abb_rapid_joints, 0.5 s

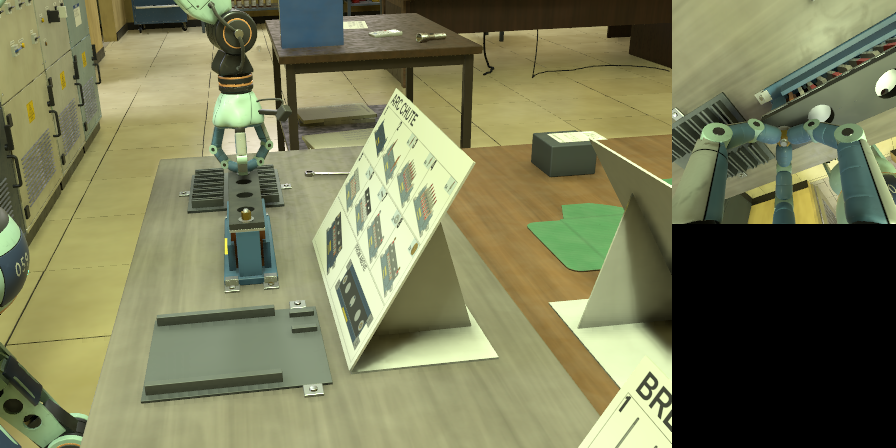R joints -13 26 107 -3 39 164, 452 103 105, 0 0 -100, -86 -50 0, 8, tips 0 -12 132, 10 7 132, -10 6 132. Torso joints 283. Base. Camera 448 -1238 530, 12 92 -37, 99 -14 -3
MoveAbsJ [-12.6,26.3,107.4,-2.9,38.9,164.5], vmax, fine, tool0;
g_MoveTo 8.0;
Set_thumb [0.0,-12.3,131.6];
Set_index [10.1,6.6,132.2];
Set_middle [-10.0,5.8,132.1];
Set_torso [283.3];
Set_base [0.0,0.0,0.0];

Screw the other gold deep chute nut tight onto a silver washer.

MoveAbsJ [-12.8,26.3,107.3,-2.9,39.2,169.9], vmax, fine, tool0;
g_MoveTo 0.0;
Set_thumb [0.0,-7.1,128.9];
Set_index [1.0,1.9,126.4];
Set_middle [-2.0,2.0,127.2];
Set_base [-0.1,0.0,0.0];
